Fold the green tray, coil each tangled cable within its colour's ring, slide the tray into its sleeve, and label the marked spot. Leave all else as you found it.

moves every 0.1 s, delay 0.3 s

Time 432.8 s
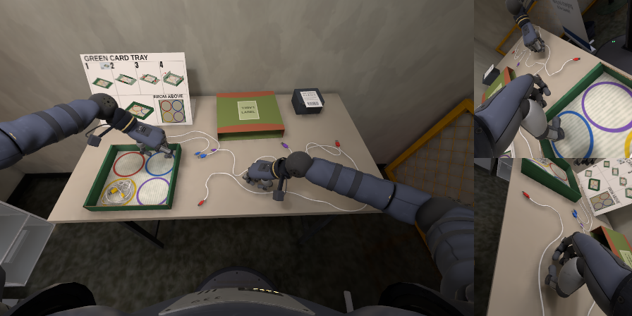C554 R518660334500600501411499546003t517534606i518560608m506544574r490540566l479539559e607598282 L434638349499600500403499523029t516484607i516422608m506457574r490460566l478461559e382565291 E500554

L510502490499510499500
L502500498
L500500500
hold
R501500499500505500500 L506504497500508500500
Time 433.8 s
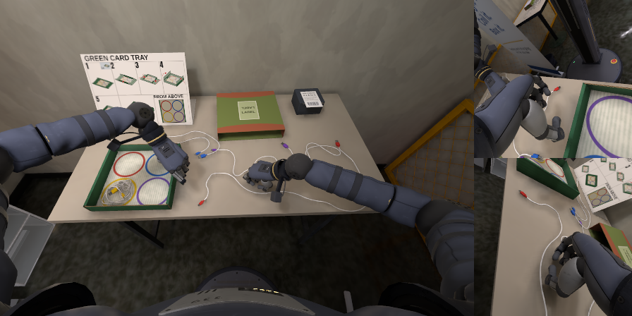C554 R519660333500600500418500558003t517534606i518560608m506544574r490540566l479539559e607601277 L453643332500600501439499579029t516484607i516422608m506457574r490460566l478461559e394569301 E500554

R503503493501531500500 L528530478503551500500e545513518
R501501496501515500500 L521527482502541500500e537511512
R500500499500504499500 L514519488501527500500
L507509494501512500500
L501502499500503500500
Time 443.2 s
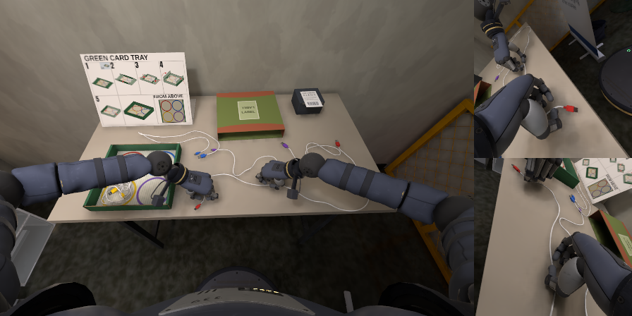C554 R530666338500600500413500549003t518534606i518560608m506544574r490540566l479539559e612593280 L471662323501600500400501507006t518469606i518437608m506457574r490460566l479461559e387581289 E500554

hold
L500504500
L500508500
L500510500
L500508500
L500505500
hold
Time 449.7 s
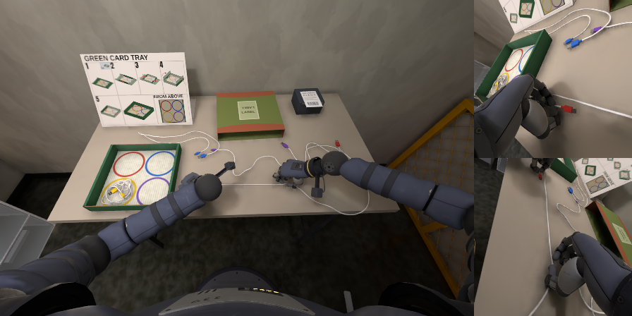C554 R547666339499600501411499546003t518534606i518560608m506544575r490540566l479539559e619588275 L465666332500600500572500431000t517464606i519450607m507456567r490458559l478459553e416621270 E500554

Lt500502500i499496501r500500501
Rt500499501 Li499496501l500500502
hold
Li499497502l501501502
Lt501498499i500500501l501501501
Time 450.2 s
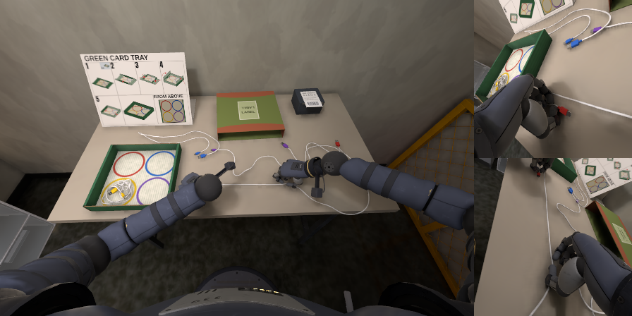C554 R546666339499600501411499546002t517535606i518560608m506544575r490540566l479539559e619588275 L465666332500600500572500431000t517464606i519442607m507457574r490460566l478460558e416621270 E500554

Lt501496498i501503499m500500497r500500497l500500498
Rt500498500 L500498500500501500500l500500497
L501494500500503500500i500502499m500500497r500500497
L501490500500504500500t500498500m500500497r500500497l501500498
L501489500500504499500i500501500m500500497r500500497l501499498
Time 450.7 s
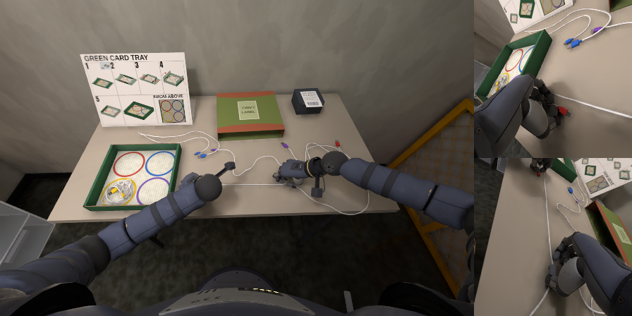C554 R547666339499600501411499546002t517535606i518560608m506544575r490540566l479539559e619588275 L465666332500600500572500431000t518463605i519442607m507457573r490460566l479461559e416621270 E500554

Rt500501500 L501493500m500500497r500500497l500499498
Lm500500497l500500498
Lm500499498r499499498l500500498
Lt500500501m500499500r499498500l500500499
Li500500501m500500502l500500501
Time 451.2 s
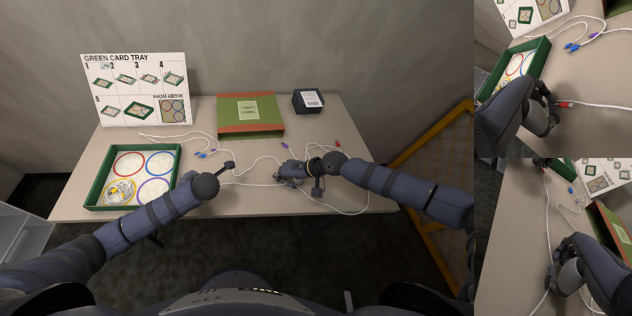C554 R547666339499600501411499546004t517533606i518560608m506544575r490540566l479539559e619588275 L466662332501600500568500427000t518461605i519444607m507457568r491460561l479460555e414620270 E500554

Lr500499502l500500502
L500499500500505501500t499501501i499499501m500500502r500500502
L500498499500520501500t499508502i499493501m500500503r500500502l500500502
L499497498500536500500t498517503i498484501r500501503e460479498
L498496497500548499500t498518500i498481500r500502503l500500502
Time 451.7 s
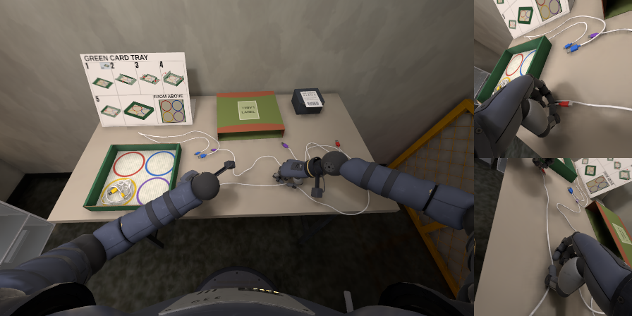C554 R547666339499600501411499546003t517534606i518560608m506544575r490540566l479539559e619588275 L466662332501600500568500427000t518461606i519444607m507457568r490459561l478460555e414620270 E500554

L498496497500555500500t498515499i498486499m499500504r500501503
L500498497499558500500r500500502l500500502
L501498498499558499500t500504500e459455507
L500499499500554499500m500500501
Ri499501501 L499499499500548499500l501501501
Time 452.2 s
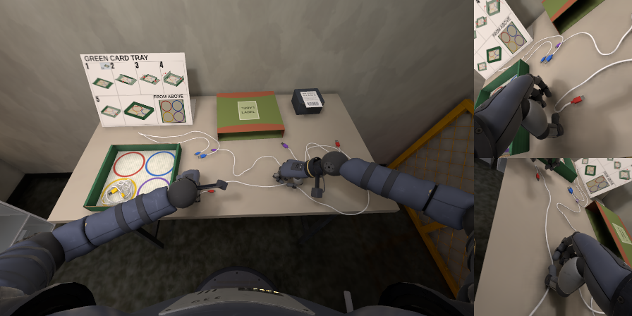C554 R547666339499600501411499546003t517534606i518560608m506544575r490540566l479539559e619588275 L465660330499600500497500400026t515481607i516424608m506457573r490460565l478460557e391605269 E500554

L500499499499542499500
L500499501500536499500
L500499501500532499500
L500500501499531500500
L500500501499531500500
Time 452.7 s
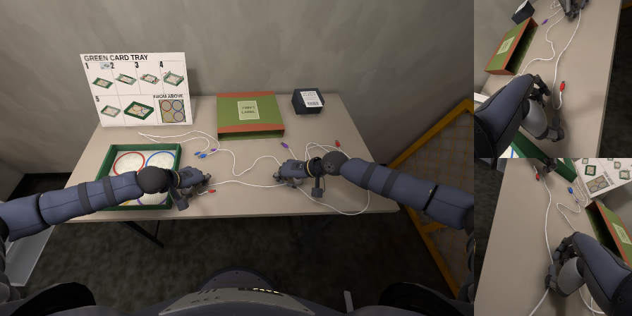C554 R547666339499600501411499546003t517534606i518560608m506544575r490540566l479539559e619588275 L465660329499600499425499434029t516483607i516422607m506457574r490460566l479461559e381588275 E500554

L501500500500534500500
Ri499501502 L501500499500539500500
L501499499500545501500
L502499499500551501500e528502528
L502500499501556501500
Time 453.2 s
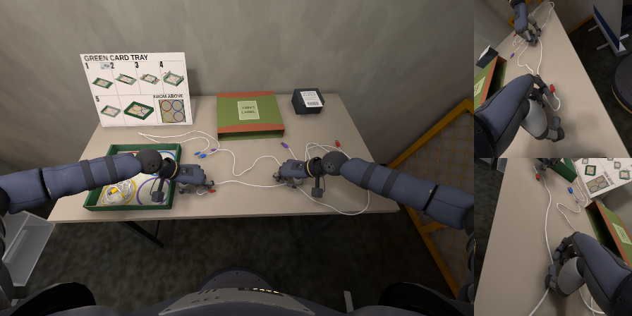C554 R547666339499600501411499546003t517534606i518560608m506544575r490540566l479539559e619588275 L465660329498600500401498487029t516483607i516422607m506457574r490460566l479461559e384581285 E500554

L502501499501558501500
L501503499501556502500
L500504500502550502500e535497524
L500505500502539502500e527496518
L500503500501522501500
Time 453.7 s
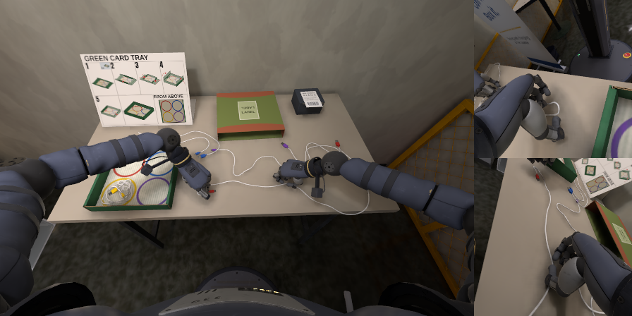C554 R547666339499600501411499546002t517534606i518560608m506544574r490540566l479539559e619588275 L466660329499600503439497579029t516484607i516422607m506457574r490460566l479461559e403583301 E500554

hold
Ri499501501
hold
L501500500500496500500
Ri499502501 L505500499500485500500
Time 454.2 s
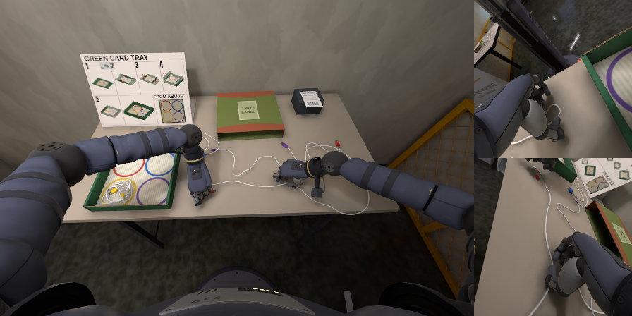C554 R547666339499600501411499546002t517534606i518560608m506544574r490540566l479539559e619588275 L466662329499600506481494598029t516484607i516422607m506457574r490460566l479461559e410582306 E500554

L509501498500473500500
L512502497500464500500
L512505497500465500500e483504487
L508510498500477500500
L503512500500486500500
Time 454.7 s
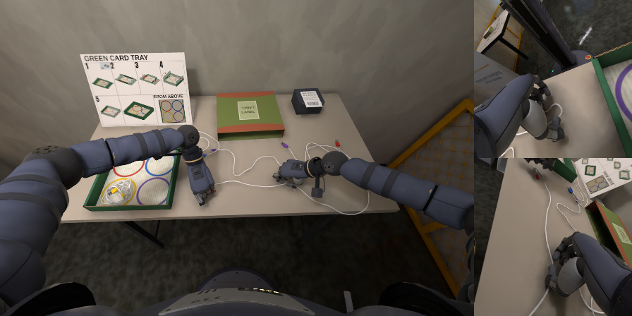C554 R547666339499600501411499546003t517534606i518560608m506544574r490540566l479539559e619588275 L468662328497600505455494589029t516484607i516422607m506457574r490460566l479461559e405584302 E500554

L500508501500480500500
L498503501500470500500
R498502499 L496503501500462500500
R495503499 L496503502501459500500i500499501e475496481
R492503499499501499500 L496502502501462500500e478494483
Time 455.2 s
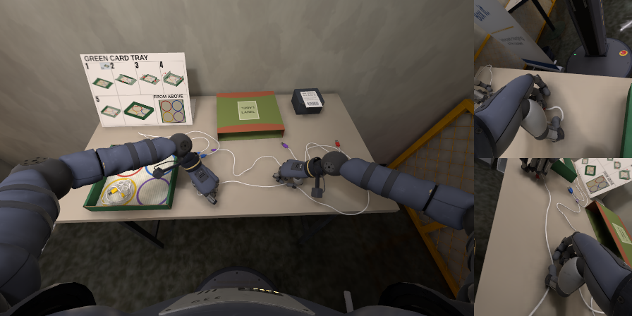C554 R546666339499600501411499546003t517535606i518560608m506544574r490540566l479539559e619588275 L471665328495600504424494565028t515484607i516423607m506457574r490460566l479461559e401586299 E500554

R492502499 L497502502500466500500t502501500i500498502e482496485
R492502499 L497502501500469500500i499498502
R492502499500501500500 L497502501500472500500t501501500
R491502499 L497503501500475500500
R491502499500501500500 L497503502500476500500i499498502
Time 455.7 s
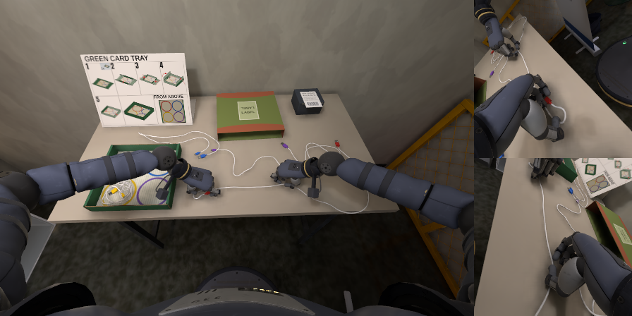C554 R544666339500600500412500547002t517534606i518560607m506544574r490540566l479539559e618589276 L470666329494600500400494503028t515483607i517423607m506457574r490460566l479461559e390585290 E500554

R492502500i499502502 L497503501500476501500i499497502
R494502500 L497503501500475501500t499500500
R496502499 L497503501500474501500
L497504502500472502500
R499503499499500499500 L496504502500469502500
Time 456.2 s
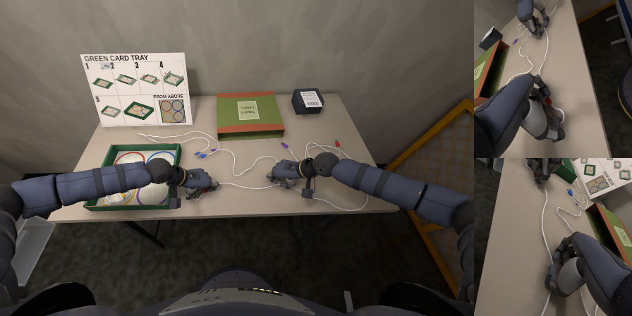C554 R540666339499600501412499548002t517534606i518560608m506544574r490540566l479539559e616590277 L469665329496600497410495457029t517484607i516423607m506457574r490460566l479461559e385586284 E500554

L496503502500465501500
L496504502500461501500e512525486
L496504502500459502500
L495503501499460502500
L496501501499467501500
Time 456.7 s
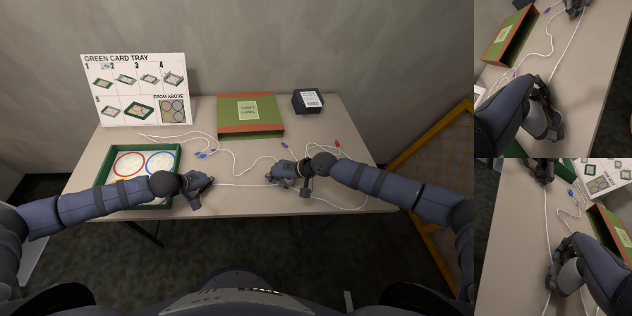C554 R539666339500600500412500548002t517534606i518560608m506544574r490540566l479539559e616591278 L469665329499600495450495413029t516484607i516422608m506457574r490460566l479461559e388599274 E500554

L498494501499484501500
L499487501500506502500
Ri499503502 L499487502500530502500i499500500
Rt500499501 L499492501500546501500i500502499e473464511
L498496501500549500500
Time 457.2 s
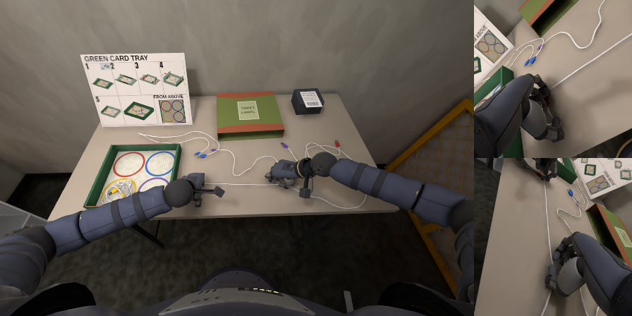C554 R539666339500600500412500548002t517535606i518559608m506544574r490540566l479539559e615591278 L468664329501600494497494400030t516484607i515420609m506457574r490460566l479461559e393605272 E500554

L498498501499546499500
L500500501499541499500
L501499501500537499500i500500499
Rt500499500 L501500501500534499500
L500500501500532500500
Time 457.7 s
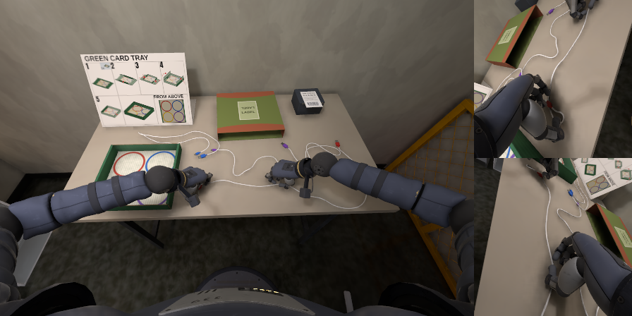C554 R539666339500600500412500548003t517534606i518560608m506544574r490540566l479539559e616591278 L467660329495600495428493431029t516484607i516422608m506457574r490460566l479461559e384589279 E500554

L501500501500533500500
Ri499503502 L501500500500535500500
L501500500500539500500
Rt500501500 L501500500500543500500
L501500500500549500500
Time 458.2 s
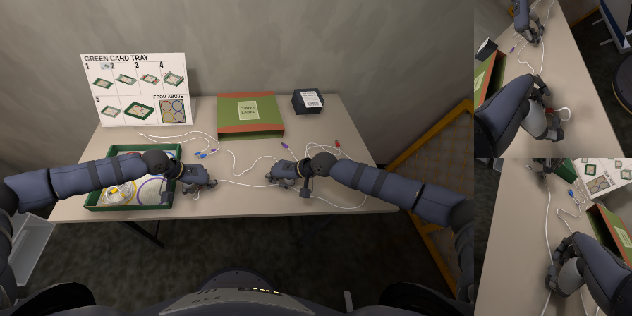C554 R539666339500600500412500548003t517534606i518560608m506544574r490540566l479539559e616591278 L467660330494600499401494486029t516484607i516422607m506457574r490460566l479461559e387583288 E500554

L501500500500554500500
L501501500499556500500e537500529
L501502500499554500500
Ri499504502 L501504500500548500500
L500505499500538500500
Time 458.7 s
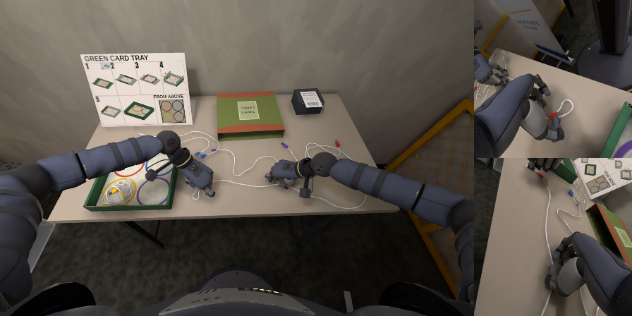C554 R539666339500600500412500548003t518534606i518560608m506544574r490540566l479539559e616591278 L468660330495600504419494559029t516484607i516422607m506457574r490460566l479461559e397584297 E500554

L499503500500521501500
hold
hold
L500501500500510500500e507496505
L501502501500521500500
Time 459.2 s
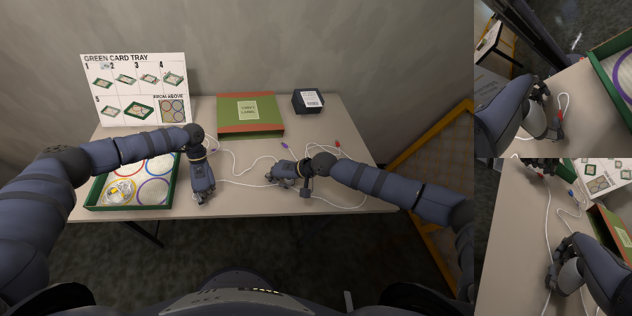C554 R539666338500600500412500548003t518535606i518560608m506544574r490540566l479539559e616591278 L468661330499600506480494598029t516484607i516422607m506457574r490460566l479461559e412584306 E500554

L502503502500529500500
L502506502500529500500
Ri499503502 L501510501500519500500
L500511501500505500500
L499508500500485500500
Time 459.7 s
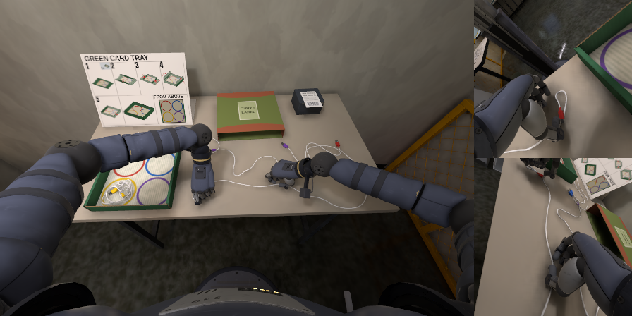C554 R539666338500600500412500548003t518535606i518560608m506544575r490540566l479539559e616591278 L469663330501600506513494599029t516484607i516422607m506457574r490460566l479461559e419583309 E500554

R499502500i499502503 L500503501500467500500e485504493
R495503500t500499500 L500502501500454500500
R490503500500499500500 L500502501500446500500t501500500i499499502
R485503499500498500500 L500502500500443500500t502500500i500499502e462505478
R483503498 L499502500500443500500
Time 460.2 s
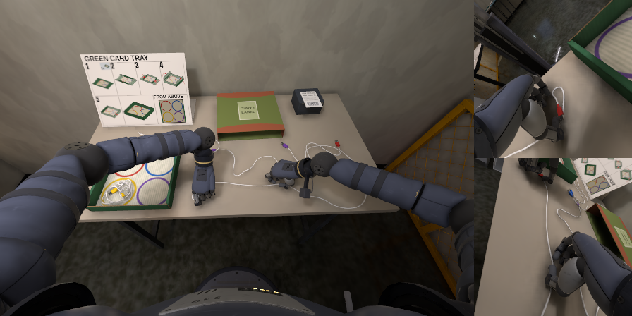C554 R539666339500600500412500548002t518535606i518560608m506544575r490540566l479539559e615591278 L469666331500600506493494600029t515484607i516423606m506457574r490460566l479461559e415586307 E500554

R484503498499498499500e492502508 L499503501500446500500i499497502
R487503499i499504502 L500502501500449500500
R493503500 L500502501500454500500t501500500
L500503501501459499500i499496503e476496481
L500502501501463499500i499496503
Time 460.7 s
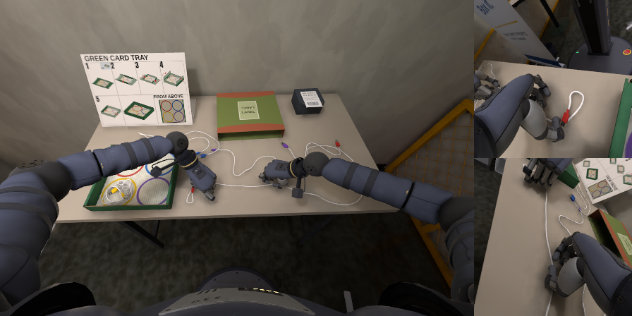C554 R533666339499600500411499546003t518534606i518559608m506544574r490540566l479539559e612592281 L469666331495600503418494557028t516484607i517424606m506457574r490460566l479461559e400587298 E500554

L499502501500467500500i499495503
L500503500500471500500t499500500
L500503500500473500500i498495502
L499503500500473500500
L499503501500473500500
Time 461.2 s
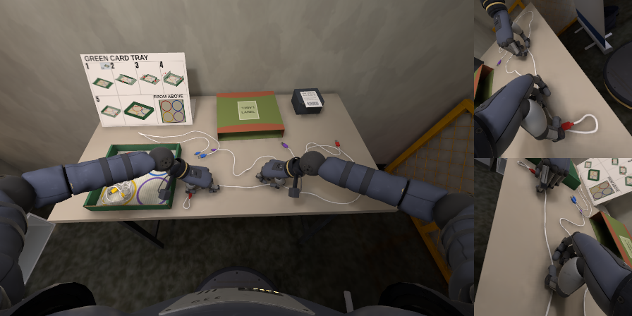C554 R531666339500600500411500546003t518534606i518560608m506544574r490540566l479539559e611593282 L469665331494600499401494490029t517484607i516423607m506457574r490460566l479461559e389585289 E500554

L499504501499473501500
L498503501499471501500
L498503500500468501500
L498504500500465501500
L498504501499461501500
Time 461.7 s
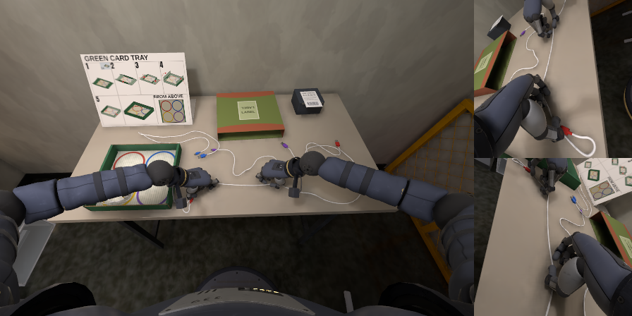C554 R531666339500600500411500546003t518534606i518560608m506544574r490540566l479539559e611593282 L469665330496600497416495446029t516484607i516422607m506457574r490460566l479461559e386589282 E500554

L498504501499457500500
L498504500500457501500e522528490
L498502499500462501500
L499495500499479501500
L500488500499500501500i499498502
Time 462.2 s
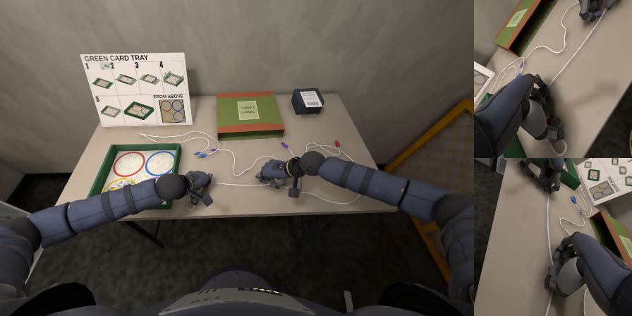C554 R531666339500600500411500546003t518534606i518560608m506544575r490540566l479539559e611593282 L470665330499600494466494406029t516484607i516421607m506457574r490460566l479461559e390602273 E500554

L500486502500525500500i500501500
Rt500501500 L499490502500543500500i500503498
L498495501499549500500
L499498501499547499500i500502499
L500499501500542499500e489469519
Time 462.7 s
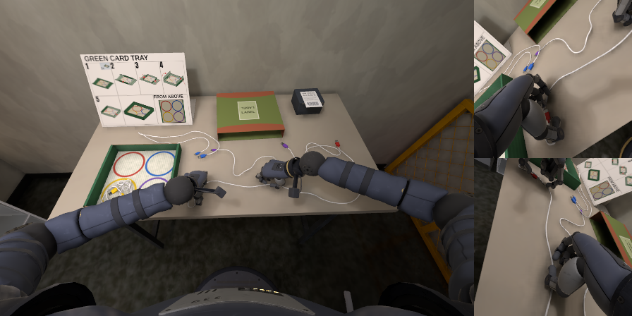C554 R531666338500600500411500546003t518534606i518560608m506544575r490540566l479539559e611593282 L470662329499600494483494402031t516484607i515419610m506457574r490460566l479461559e393605273 E500554

L500499501500538499500
L500499502500535499500
L500500502500533499500
L501500501500533499500
L501500500500535500500
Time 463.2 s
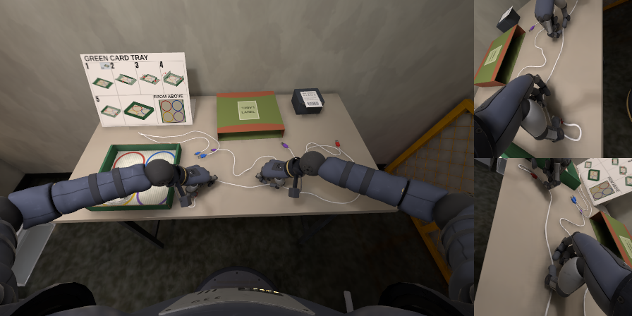C554 R531666339500600500411500546003t518534606i518560608m506544575r490540566l479539559e611593282 L469660330494600497417493445029t516484607i516422608m506457574r490460566l479461559e385588281 E500554

Rt500500501 L501500500500538500500
L501500500499542500500
Ri500502502 L501500500499548500500
L502500501500553499500
L502501500500555499500
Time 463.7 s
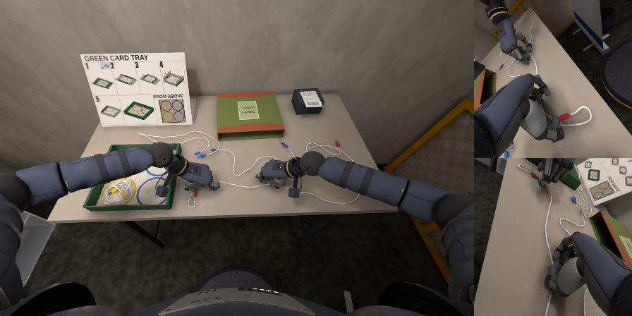C554 R531666339500600500411500546003t517534606i518560608m506544575r490540566l479539559e611593282 L469660330494600501401494513029t516484607i516422608m506457574r490460566l479461559e391584292 E500554

Ri499502501 L501502499500554500500e537497526
L500503500500549501500
L500504501500540501500
L500504500500524501500
hold
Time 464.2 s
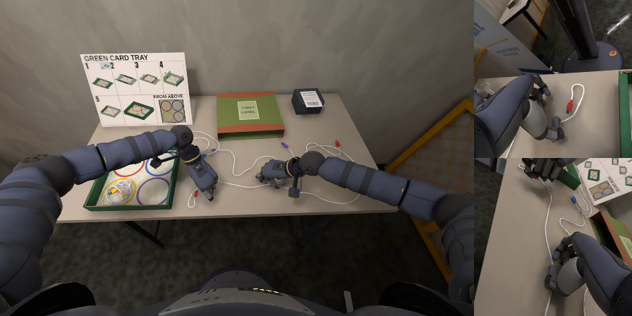C554 R531666338500600500411500546003t518534607i518560608m506544575r490540566l479539559e611593282 L470660330498600505446495584029t516484607i516422608m506457574r490460566l479461559e406585302 E500554

Rt499500500 L499501500
hold
L499501500500497500500
R500503499500503500500t500499500 L498501498500485499500
R500503499500507500500 L496501496500470499500e475502487
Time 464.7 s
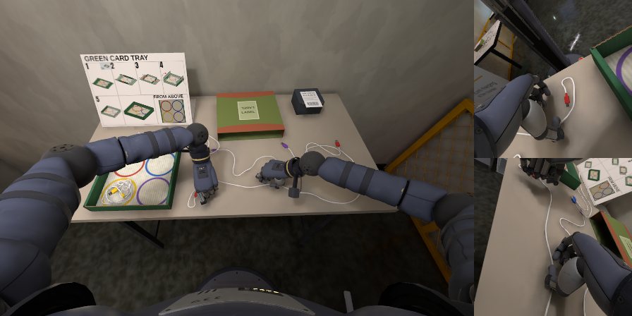C554 R531666339500600500411500546003t517534607i518560608m506544575r490540566l479539559e611593282 L470662330499600506481494598029t516484607i516422608m506457574r490460566l479461559e414585307 E500554

R500503499500511499500 L494502495499458500500e466502480
R500502499500513499500 L493504494499455499500e464503475
R500502500500512500500i499502502 L495509496499468499500
R501502500500511500500t500501500 L498513498500482499500
L501511500500481500500
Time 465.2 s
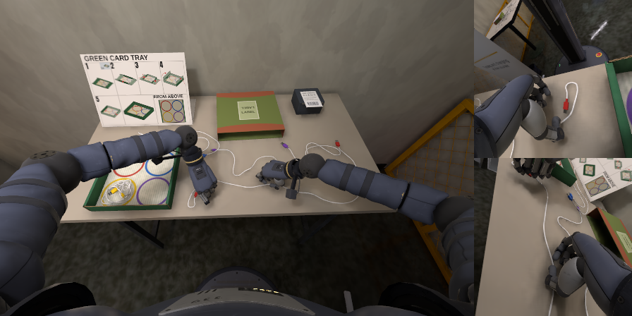C554 R531666338500600500416499554003t517534606i518560607m506544575r490540566l479539559e612594280 L469662328497600504445495584029t516484607i516422608m506457574r490460566l479461559e405585302 E500554

L501505502500472500500
L500504502500465500500
L499504501500463500500t502501500e480498483
L499503502500465499500e482496485
L500503502500468499500
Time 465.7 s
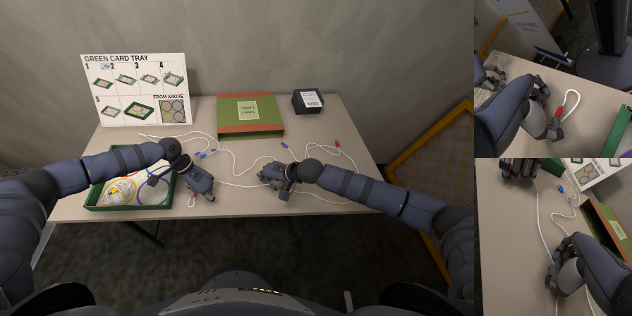C554 R530666338499600501424499565003t517534606i518560608m506544575r490540566l479539559e611597277 L468665328496600502411495546029t515483607i516423607m506457574r490460566l479461559e395587293 E500554

L500503501500471500500i500498501
L500503500499474500500t503501500
L500503500500476500500
L500503500500477500500i499498501
L500504500500476500500
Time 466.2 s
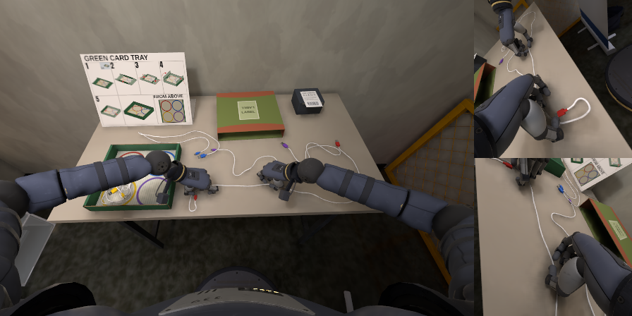C554 R531666338499600501424499565003t517534606i518560608m506544575r490540566l479539559e612596277 L468665329496600500401496487028t515484607i516423607m506457574r490460566l479461559e387586286 E500554

L500504500500476501500
L500504500500474501500
L500504500499472501500
L500504501500469501500
L500504502500465501500
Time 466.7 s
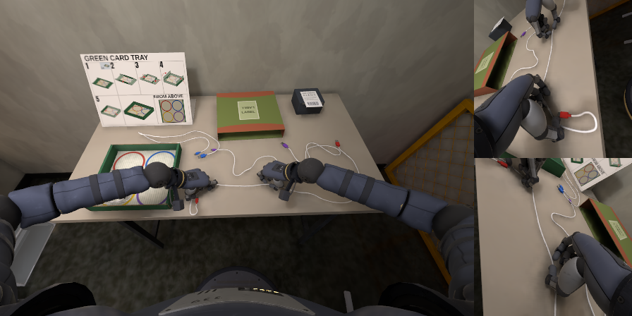C554 R531666338500600501424499565003t517535606i518560608m506544575r490540566l479539559e612596277 L469665329497600498416496446029t516484607i516422607m506457574r490460566l479461559e385589280 E500554

Ri499501501 L500504502500460501500i499498502
L501504502500457501500e525532488
L501504501500458501500e528530492
L501502501500463501500e528525496
L501495501
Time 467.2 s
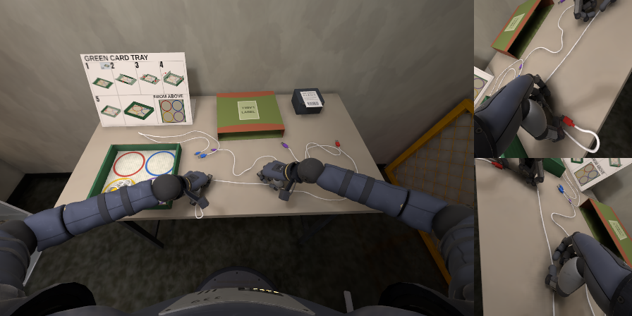C554 R531666338500600501424499565003t517535606i518560608m506544575r490540566l479539559e612596277 L469665330500600496468496406029t516484607i516423607m506457574r490460566l479461559e392605270 E500554

L501488501500500501500t500501500i499497501
Rt500499500 L500486502500526501500t499500500i500499500
L498490501499546501500i500501499
L498495501500553500500
L499498502500551499500t499500500i500502499
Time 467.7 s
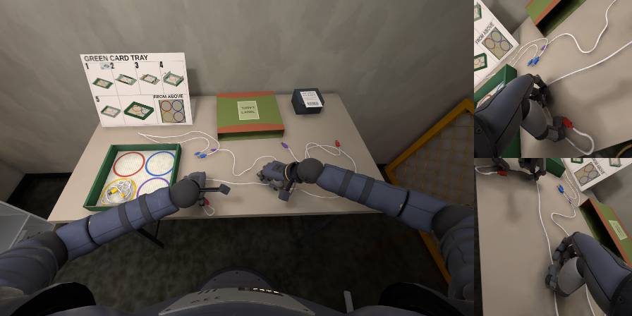C554 R530666338499600501424499565002t517535606i518560608m506544575r490540566l479539559e611597277 L470663330501600496504496400030t517484607i515421609m506457574r490460566l479461559e398611270 E500554

L500499502500546500500
L500499502500541500500
L500500501500537499500
L500500501500535499500
L501500501500534499500
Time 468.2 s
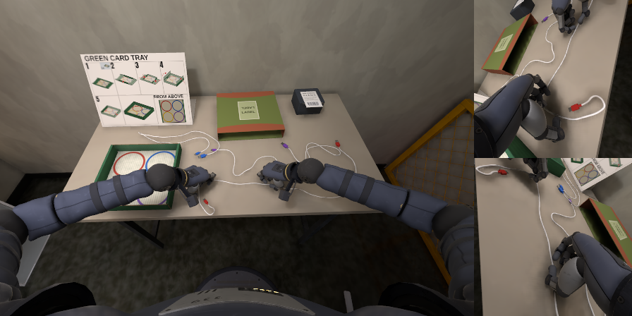C554 R531666338500600501424499565003t517534606i518560608m506544575r490540566l479539559e612597277 L470660330496600497422495437030t516484607i516422608m506457574r490460566l479461559e385591279 E500554

L501500500500536500500
L501500500500541500500
L502500500500546500500
L502501500500551500500e529501527
L501502500500554500500
